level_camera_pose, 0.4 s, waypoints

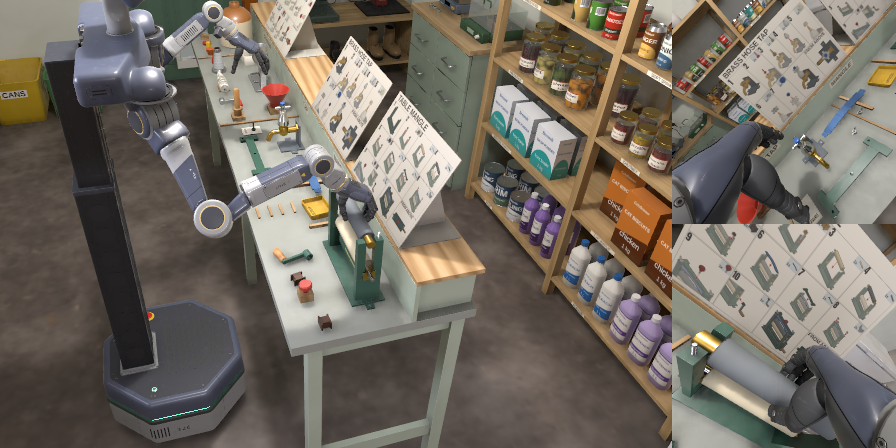R 77 1037 1395, 0 100 0, 95 0 30, 38, tips 15 19 124, 21 72 126, 4 72 126, -12 73 122, -27 70 109. L -291 924 2104, 0 100 0, -100 0 -3, 96, tips 15 12 123, 21 -106 124, 4 -106 125, -13 -107 122, -28 -104 102. Base. Camera 1243, 1 61 79, 100 -2 0
R519759599500600500595500530038t500500500i500500500m500500500r500500500l500500500 L427731776500600500400500497096t500500500i500500500m500500500r500500500l500500500 B500500500

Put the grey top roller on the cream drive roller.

R519767599500600501595500530023t499524494i500487497m500493498r500498499l500499500
